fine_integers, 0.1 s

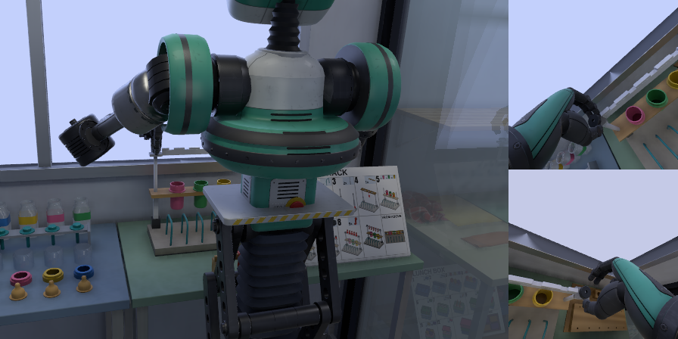R 570 -126 316, 0 -1 -100, 95 -31 0, 38, tips 14 20 124, 24 73 126, 7 73 125, -9 40 66, -21 39 60. L 569 172 289, -1 0 -100, -99 12 1, 19, tips 16 -29 124, 24 -62 125, 6 -64 126, -10 -41 57, -21 -41 52. Base. Camera -945 391 724, 89 -33 -31, -32 -94 6
57015,-12583,31595,25396,18385,-13,3810,1450,2024,12410,2366,7329,12586,668,7338,12536,-948,3997,6592,-2105,3930,5954,56851,17224,28893,20766,-23488,-62,1890,1635,-2893,12422,2361,-6182,12490,589,-6384,12552,-966,-4140,5700,-2137,-4068,5196,0,0,0

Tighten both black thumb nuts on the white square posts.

57020,-12607,31538,25398,18383,-20,3820,1467,2017,12408,2361,7322,12588,663,7402,12541,-952,3989,6594,-2079,3932,5956,56865,17216,28956,18199,-25533,120,451,1535,-4893,11722,2261,-5382,12190,556,-5178,12055,-1066,-4240,5600,-2118,-4132,5118,-3,10,0
